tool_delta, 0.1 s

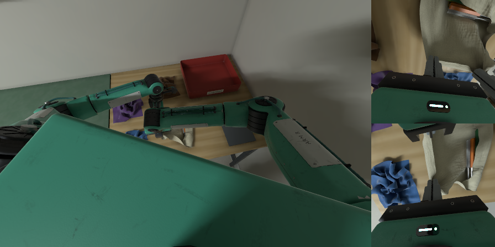R -127 676 307, -4 98 21, 98 0 19, 2. L -137 697 430, 2 99 -11, 19 -11 -98, 2. Base. Head 18 62. Camera 780, 0 88 47, 100 0 0

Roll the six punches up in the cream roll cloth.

R502512484499498500501 L507503480496500500499 B500500500 E499500
